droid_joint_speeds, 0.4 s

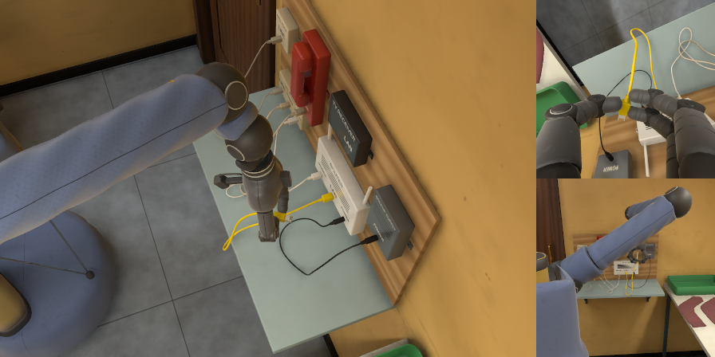R joints 36 132 -42 114 -72 22 58, 334 -832 213, 10 -14 -99, 82 58 0, 8, tips 0 -16 159, 15 13 160, -15 14 161. Torso joints 567. Base. Camera -102 -1177 1238, 41 34 -85, 64 -77 0

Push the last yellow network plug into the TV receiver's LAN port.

[-0.28, -0.04, 0.36, -0.23, 0.05, 0.21, -0.85, 1.00, 0.000, 0.000, 0.000, 0.000, 0.000, 0.000, 0.000, 0.000, 0.000, 0.000, 0.000, 0.000, 0.000]
